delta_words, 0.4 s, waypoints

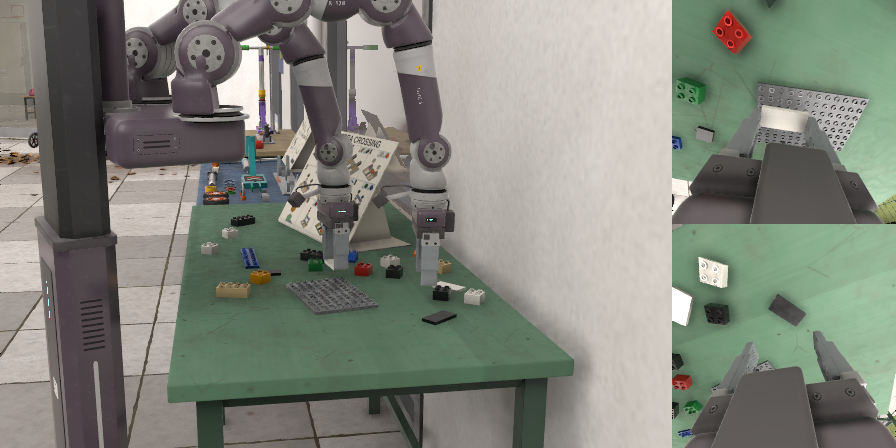R 164 393 1368, -1 100 0, 0 0 -100, 80. L -2 415 1546, 1 100 0, 31 -1 -95, 63. Base. Camera 480, 0 22 98, 100 0 0

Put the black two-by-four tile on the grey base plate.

R right 13 down 22 near 8 cw 28 L left 16 down 5 near 11 cw 30 close 10 B500500500
